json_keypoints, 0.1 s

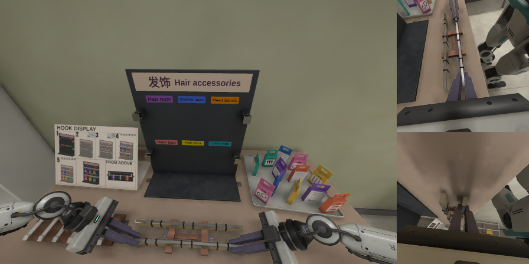R 323 -109 29, 2 76 -66, -100 1 -2, 10. L 326 221 42, 0 -61 -79, -100 1 -1, 9. Base. Head 2 33. Camera 159 3 585, 84 3 -55, 4 -100 0
{"right": {"points": [320.2, -199.5, 107.5, 337.4, -109.1, 29.1, 307.9, -108.7, 28.6]}, "left": {"points": [325.5, 295.1, 136.8, 311.3, 221.6, 41.8, 340.7, 221.3, 42.2]}, "base": [0.0, 0.0, 0.000], "head": [0.038, 0.577]}

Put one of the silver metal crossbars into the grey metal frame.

{"right": {"points": [320.2, -199.5, 111.5, 332.7, -109.0, 33.1, 312.7, -108.8, 32.7]}, "left": {"points": [325.6, 295.1, 140.8, 316.0, 221.6, 45.9, 336.0, 221.3, 46.1]}}
